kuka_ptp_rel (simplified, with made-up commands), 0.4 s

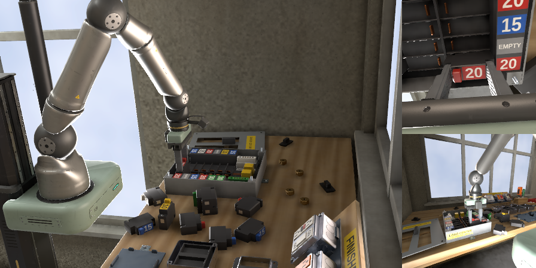R joints -5 26 42 131 -32 33 -108, 323 247 72, 1 0 -100, -1 -100 0, 49. Torso joints 548. Camera 779 -1079 703, -26 90 -36, 97 25 -7

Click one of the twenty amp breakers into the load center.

PTP_REL {A1 0.19, A2 -0.50, A3 0.30, A4 0.07, A5 0.31, A6 0.25, A7 -0.19}
GRIP(64.1)
SET_torso({t1 1.2})
